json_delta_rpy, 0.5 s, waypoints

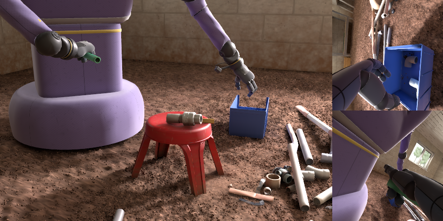R 377 -20 357, -48 35 -80, -31 79 53, 0, tips 61 81 67, 26 25 65, 7 25 65. L 282 676 182, -42 37 -83, -87 -41 26, 46, tips 18 -9 106, 26 -71 106, 7 -71 106. Camera 1574 -242 556, -88 37 -29, 39 92 0

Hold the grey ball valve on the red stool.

{"right": {"position": {"x": 0.1, "y": 0.0, "z": 0.1}, "rotation": {"roll": 0.0, "pitch": -0.1, "yaw": -0.1}, "thumb": {"thumb_x": -1.9, "thumb_y": 0.2, "thumb_z": 1.9}, "index": {"index_x": 0.0, "index_y": 0.1, "index_z": -6.1}, "middle": {"middle_x": 0.0, "middle_y": 0.1, "middle_z": -6.1}}, "left": {"position": {"x": 6.4, "y": -13.2, "z": 10.7}, "grip": 0.57, "thumb": {"thumb_x": -0.5, "thumb_y": -0.3, "thumb_z": 0.0}, "index": {"index_x": 0.0, "index_y": -0.5, "index_z": 0.0}, "middle": {"middle_x": 0.0, "middle_y": -0.1, "middle_z": 0.0}}}
